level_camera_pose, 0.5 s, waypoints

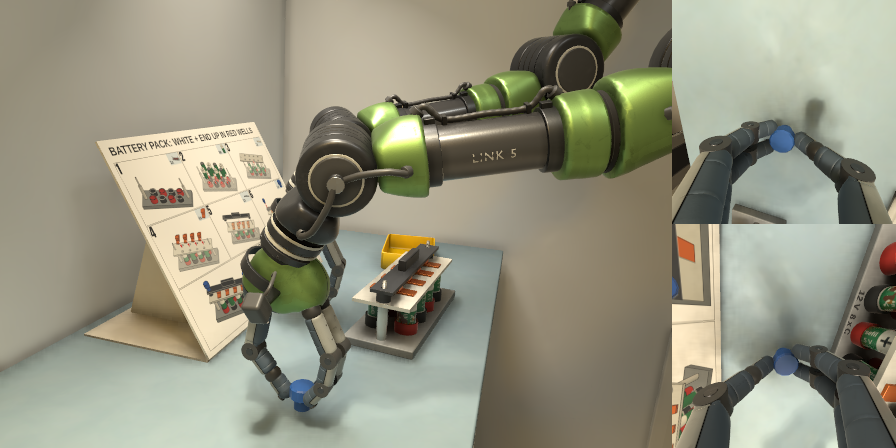R -22 309 764, 17 99 -1, 98 -17 -9, 18, tips 0 -19 145, 12 17 146, -12 16 147. L -25 309 511, 16 98 -6, -92 17 34, 18, tips 0 19 145, 12 -16 147, -12 -17 146. Base. Camera 348, 1 25 97, 100 -4 0
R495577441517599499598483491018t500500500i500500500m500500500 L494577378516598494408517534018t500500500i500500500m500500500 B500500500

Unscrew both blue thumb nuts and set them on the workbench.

R495580441517599499598483492003t500507497i500495498m500495498 L494580378517598494407518533003t500495499i500503499m500505498
